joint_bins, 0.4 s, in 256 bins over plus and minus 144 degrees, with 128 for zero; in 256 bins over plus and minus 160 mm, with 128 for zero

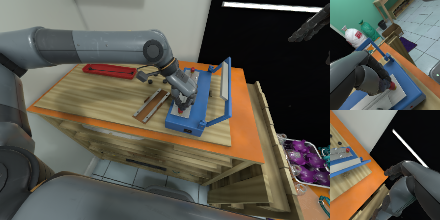R joints 47 92 -10 118 95 -85 28, 522 -303 320, 0 0 -100, 97 26 0, 96, tips 17 -13 122, 29 106 123, 6 107 125, -18 107 121. L joints 83 69 -69 127 118 -55 -32, 419 11 124, 0 0 -100, 21 98 0, 0, tips 17 -43 123, 24 -52 124, 6 -49 124, -13 -41 65. Torso joints 595. Base. Camera 123 14 481, 59 12 -80, 19 -98 0

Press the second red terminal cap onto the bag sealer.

129 127 127 127 127 128 128 255 128 128 128 128 128 128 128 128 128 128 128 128 126 127 126 127 126 129 127 0 126 137 133 128 123 130 128 124 131 128 128 126 128 128 128 128
